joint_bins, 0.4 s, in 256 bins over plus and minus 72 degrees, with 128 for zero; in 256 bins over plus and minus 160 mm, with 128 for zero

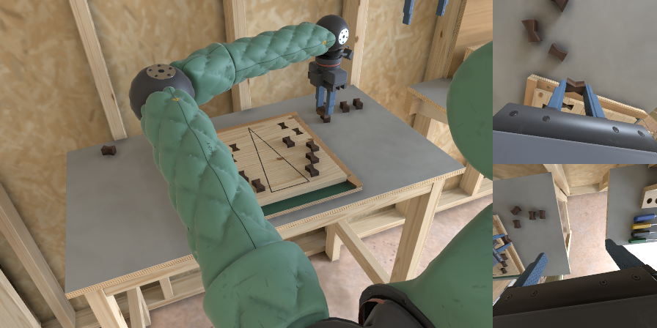R joints 134 64 -119 92 -72 101 -155, 744 -541 279, 0 0 -100, 0 -100 0, 110. L joints 101 3 -96 81 -78 89 -11, 757 -238 79, -2 4 -100, -100 -4 2, 33. Torso joints 526. Camera -42 360 641, 73 -32 -61, -44 -90 -6

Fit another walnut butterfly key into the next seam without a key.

128 128 128 128 128 128 128 255 129 140 127 139 128 131 115 53 128
